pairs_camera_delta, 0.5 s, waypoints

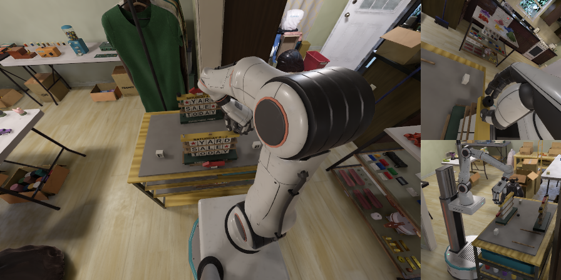R 134 -55 726, -1 61 79, 97 19 -14, 40, tips 22 36 176, 33 97 178, 9 97 178, -14 57 93, -30 55 84. Base. Head -6 53. Camera 798, 0 -60 -80

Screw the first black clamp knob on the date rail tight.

position x=-1 y=+0 z=-3 rotation rx=+0.6 ry=-35.1 rz=-46.1 grip=+1 thumb thumb_x=+0 thumb_y=-1 thumb_z=+0 middle middle_x=+0 middle_y=+0 middle_z=+0 ring ring_x=+0 ring_y=+0 ring_z=+0 little little_x=+1 little_y=+0 little_z=+0 | base forward=+0 left=+0 turn_left=+0.0 | head pan=-0.5 tilt=-0.1
